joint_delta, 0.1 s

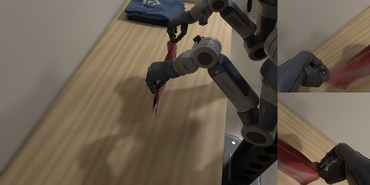R joints 25 -3 -42 133 -13 -86 12, 397 -138 202, 14 1 -99, 99 0 14, 0, tips 15 35 124, 20 49 125, 4 48 125, -13 47 122, -28 49 109. L joints 26 -3 -41 133 -12 -87 10, 397 146 202, 13 0 -99, -99 0 -13, 0, tips 15 -40 125, 22 -53 126, 4 -51 125, -13 -47 122, -28 -49 109. Torso joints 681. Base. Camera 280 662 778, 22 -61 -76, -95 -31 -3

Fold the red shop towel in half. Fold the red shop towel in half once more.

R496495498508491492501500t501509497i500495498m500497498r500500500l500500500 L500489503509497503490501t501486495i498510496m500503499r500499500l500500500 B500500500
